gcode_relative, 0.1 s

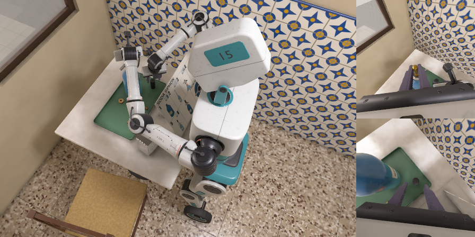R 485 -285 113, 18 -25 -95, -80 -60 0, 56. L 596 -225 345, 42 -57 -71, -80 -60 0, 16. Base. Camera 46 629 1403, 14 -48 -87, -94 -34 4

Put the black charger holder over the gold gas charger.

T1 G91 G1 X0.8 Y-0.5 Z-5.9
T2 G91 G1 X0.0 Y0.0 Z0.0 A0.0 B0.0 C0.0 S0.0
